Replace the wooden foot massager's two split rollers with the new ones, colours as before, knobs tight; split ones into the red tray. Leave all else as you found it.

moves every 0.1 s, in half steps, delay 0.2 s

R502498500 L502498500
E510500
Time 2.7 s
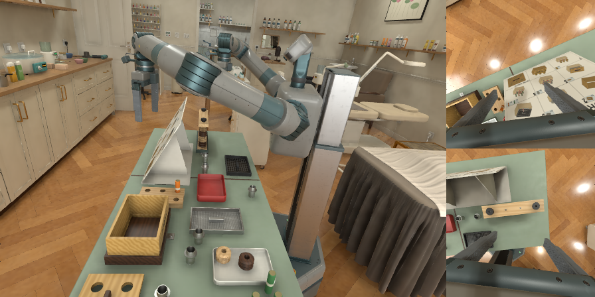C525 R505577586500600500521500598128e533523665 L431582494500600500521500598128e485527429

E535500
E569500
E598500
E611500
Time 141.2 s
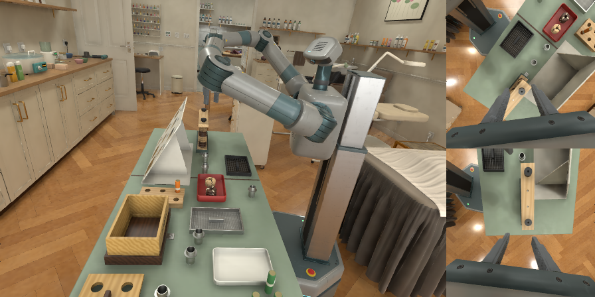C525 R490579610500600500401500512060e563506654 L493579550500600500435500424060e497531468

done
